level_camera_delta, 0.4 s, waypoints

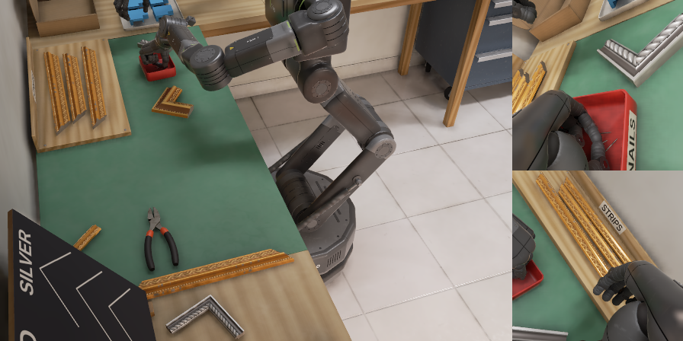R -410 967 1813, 0 100 0, -73 0 -68, 60, tips 15 9 124, 21 84 126, 4 84 125, -13 85 121, -28 87 109. L -332 1102 1679, 0 100 1, 80 1 -60, 0, tips 18 -39 106, 19 -50 107, 6 -44 65, -10 -42 58, -22 -41 52. Base. Camera 1109, 0 69 73, 100 0 0

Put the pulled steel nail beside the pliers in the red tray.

R500500500500500500500t500499500i500500500m500500500r500500500 L500500500499500499508t500509500i498488501m500500507r500501505l500501504 B500500500
